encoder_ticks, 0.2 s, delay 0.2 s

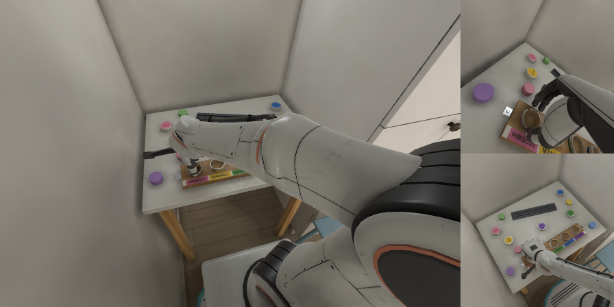R joints -25 -13 135 -44 35 46, 488 154 56, -1 0 -100, 100 -5 -1, 51, tips 21 30 177, 34 103 178, 9 103 178, -14 57 91, -31 56 82. Torso joints 417. Camera 16 137 622, 65 -17 -74, -25 -97 0
1760,1896,3584,1550,2441,2568,51,21,30,177,34,103,178,9,103,178,-14,57,91,-31,56,82,417

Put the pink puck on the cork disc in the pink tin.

1768,2005,3463,1567,2448,2541,54,21,29,177,34,104,178,9,104,179,-14,57,94,-31,55,84,417
